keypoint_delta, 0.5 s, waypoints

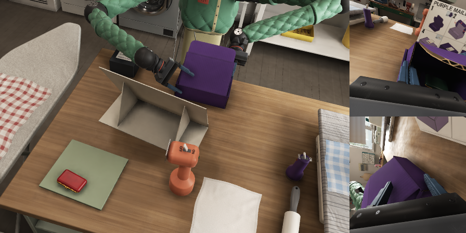R 139 971 1048, 87 46 -15, -48 79 -39, 84. L 343 954 1104, -22 34 -91, -97 -4 22, 2. Base. Camera 1060, 7 75 66, 100 -9 0

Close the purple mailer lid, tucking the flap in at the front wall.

R500500500500500500501500501 L500500499455499512547502491 B500500500
